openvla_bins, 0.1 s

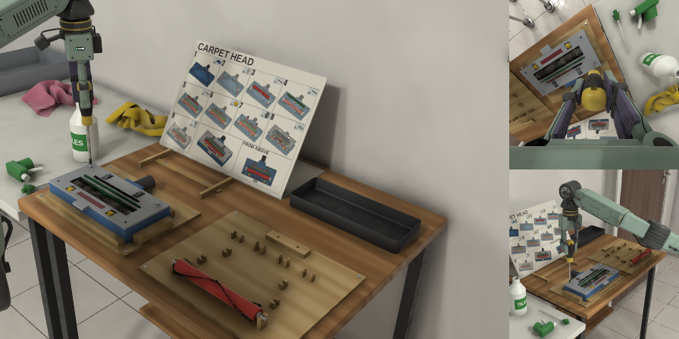R -376 -161 1261, -4 88 48, -36 -46 81, 31. Base. Camera 706, 4 -87 -48

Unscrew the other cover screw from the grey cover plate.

128 128 128 126 167 149 46 128 128 128
